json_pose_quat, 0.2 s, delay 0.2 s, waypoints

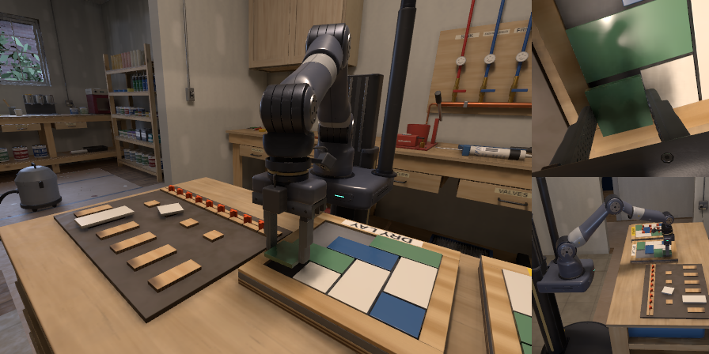R 639 200 58, 0 4 -100, -1 100 4, 54. Base. Camera 968 419 290, -75 -61 -27, -63 77 2
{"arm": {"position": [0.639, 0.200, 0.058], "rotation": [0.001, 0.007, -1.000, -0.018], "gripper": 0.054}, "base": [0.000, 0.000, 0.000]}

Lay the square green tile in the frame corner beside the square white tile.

{"arm": {"position": [0.640, 0.200, 0.045], "gripper": 0.044}, "base": [0.000, 0.001, 0.000]}
